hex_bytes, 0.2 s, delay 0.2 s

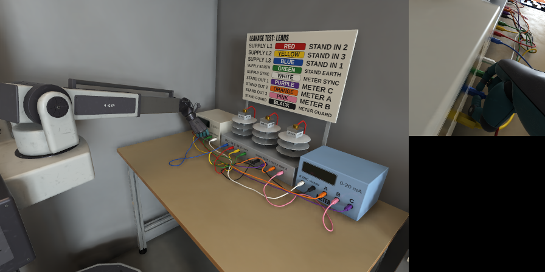R 6 523 1263, 25 90 35, 58 15 -80, 0, tips 17 37 104, 20 58 103, 8 32 70, -8 29 63, -17 31 56. Base. Camera 557, 0 38 92, 100 -1 0

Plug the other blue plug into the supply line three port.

8037F5801800800800FFF80080080080F80E8078008008008027F5810800800800800800800
